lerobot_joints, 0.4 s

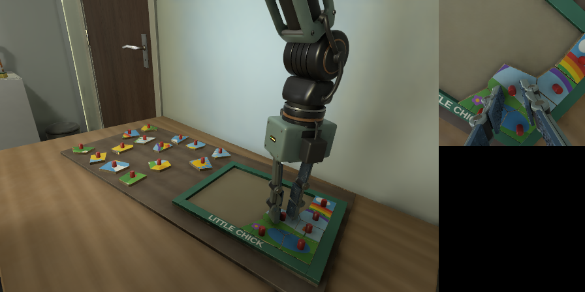R joints 34 57 11 87 -14 38 -77, 526 -249 768, 0 1 -100, 87 -50 0, 28. Torso joints 359. Base. Camera 168 -403 1061, 67 62 -41, 69 -72 4
{"j1.pos": 34.4, "j2.pos": 56.6, "j3.pos": 11.1, "j4.pos": 86.9, "j5.pos": -14.5, "j6.pos": 38.1, "j7.pos": -76.8, "grip.pos": 20, "t1.pos": 358.8, "forward.pos": 0.0, "left.pos": 0.0, "turn_left.pos": 0.0}

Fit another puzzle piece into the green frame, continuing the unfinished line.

{"j1.pos": 34.0, "j2.pos": 54.0, "j3.pos": 11.3, "j4.pos": 88.3, "j5.pos": -13.7, "j6.pos": 38.8, "j7.pos": -75.5, "grip.pos": 20, "t1.pos": 358.8, "forward.pos": -0.1, "left.pos": 0.0, "turn_left.pos": 0.0}
